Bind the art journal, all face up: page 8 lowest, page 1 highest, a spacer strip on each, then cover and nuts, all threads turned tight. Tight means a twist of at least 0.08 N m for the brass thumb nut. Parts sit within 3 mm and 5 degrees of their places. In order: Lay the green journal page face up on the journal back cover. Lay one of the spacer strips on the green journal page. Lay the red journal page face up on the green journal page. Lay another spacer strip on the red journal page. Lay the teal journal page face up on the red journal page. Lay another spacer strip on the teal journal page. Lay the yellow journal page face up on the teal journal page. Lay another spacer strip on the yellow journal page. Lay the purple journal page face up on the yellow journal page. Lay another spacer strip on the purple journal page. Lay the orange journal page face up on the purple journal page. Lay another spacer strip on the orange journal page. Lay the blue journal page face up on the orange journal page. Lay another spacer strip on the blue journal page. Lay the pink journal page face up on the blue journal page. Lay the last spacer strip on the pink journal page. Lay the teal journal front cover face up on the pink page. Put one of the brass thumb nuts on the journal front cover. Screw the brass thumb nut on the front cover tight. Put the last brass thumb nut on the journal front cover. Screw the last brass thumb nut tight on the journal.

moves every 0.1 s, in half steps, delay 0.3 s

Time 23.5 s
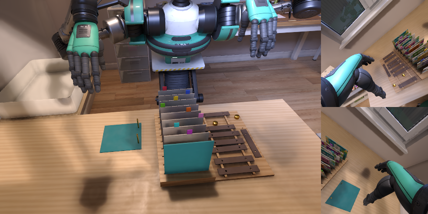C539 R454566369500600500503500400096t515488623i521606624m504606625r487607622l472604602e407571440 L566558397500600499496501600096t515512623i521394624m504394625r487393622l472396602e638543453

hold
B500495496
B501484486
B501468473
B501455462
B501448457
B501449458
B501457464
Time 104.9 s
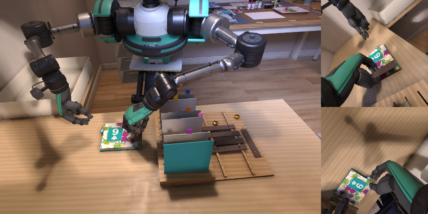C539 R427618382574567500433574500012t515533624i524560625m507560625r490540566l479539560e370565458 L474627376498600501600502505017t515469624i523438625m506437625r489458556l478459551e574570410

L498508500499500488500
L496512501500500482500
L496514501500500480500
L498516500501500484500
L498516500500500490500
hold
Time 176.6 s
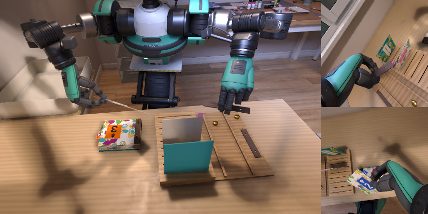C539 R448591373568566533466567434000t515541624i523554625m506552626r490543556l478542551e379562444 L540587360507600503545494589017t515469624i524436625m507437625r490458556l478458551e605559435

R470538504524524478500 L401498513503538497500
R473540506522524479500e484518522 L401500513505538497500
R473540506522524479500 L403500513505538497500
R475540509524522478500 L403502513505538497500
R480538512522522479500 L404504512503538497500
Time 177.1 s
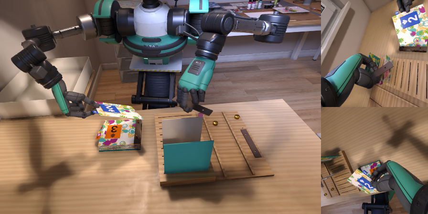C539 R440600373587542527470587460000t515541624i523554625m506552626r490543556l478542551e375568449 L512587363513599504575487565017t515469624i524436625m507437625r490458556l478458551e592557421

R483538516522522479500 L417516512503538495500e433496463
R485538517522522481500t500517493m500491495 L431528511503538495500
R485536517522522481500 L451546509503536497500
R485538517521522481500 L464562506505534497500
R487536515519520482500 L480574502505532497500
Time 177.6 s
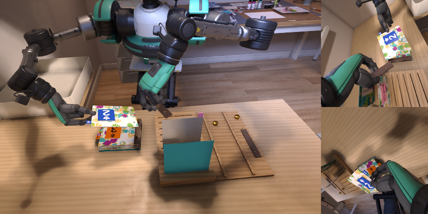C539 R435609375596523516481596481000t515541624i523554625m506552626r490543556l478542551e371573455 L491589365519598503590482539017t515469624i524436625m507437625r490458556l478458551e574556411

R488532513517516484500 L488578501503532497500
R493530508510510490500 L494574501502528498500
R497526505 L497560503502522500500e491522496
R500516502502500500500 L498534502502512500500
R500508502
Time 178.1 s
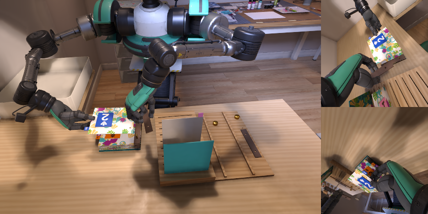C539 R432618378600506501494600500000t515541624i523554625m507552625r490543556l478542551e369577461 L484608366522597500597478508017t515469624i524436625m507437625r490458556l478458551e568565407

R500500500500500500500 L500498500
R500500502
hold
hold
R513504503496500499500
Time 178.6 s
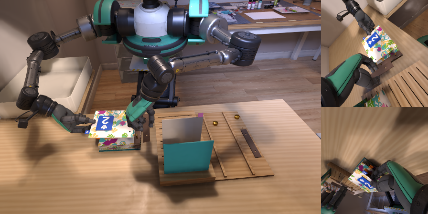C539 R432621379600505501495600501000t515541624i523554625m507552625r490543556l478542551e369578461 L484612366523597500597477503017t515469624i524436625m507437625r490458556l478458551e567567407

R526508505490500500500
R528508506488500501500
R522506506490500500500
R513510503
R506514501
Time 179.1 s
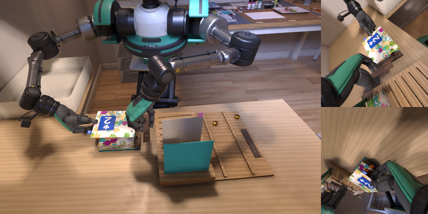C539 R436622379600505501495600495000t514541624i523554625m507552625r490543556l478542551e369579462 L484612366523597500597477503017t515469624i524436625m507437625r490458556l478458551e567567407

hold
R500504500
hold
hold
R498502500
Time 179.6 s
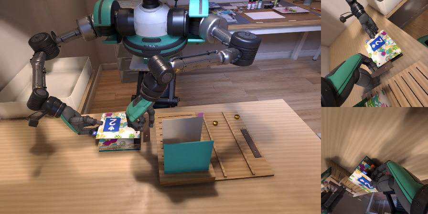C539 R438624380600505501495600493000t514541624i523554625m507552625r490543556l478542551e369580462 L484612366523597500597477503017t515469624i524436625m507437625r490458556l478458551e567567407

R496504501
R498506500
R500506500
R500508500
R500508502
R500508502498500500500
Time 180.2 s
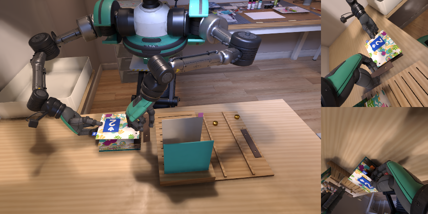C539 R437625380600505501495600493000t514541624i523554625m507552625r490543556l478542551e369580462 L484612366523597500597477503017t515469624i524436625m507437625r490458556l478458551e567567407

R502504502498500502500
R500502500
R500500498500500502500
R498500500500500502500
hold
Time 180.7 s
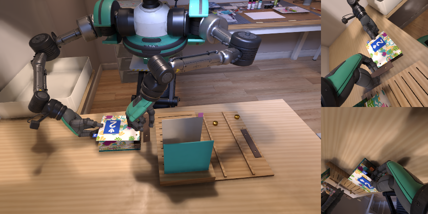C539 R437627380600506501494600493000t514541624i523554625m507552625r490543556l478542551e369581462 L484612366523597500597477503017t515469624i524436625m507437625r490458556l478458551e567567407

R498500502498500502500
R500500502
R500498502501500504500
R502496500502500508500
R502494500501500512500
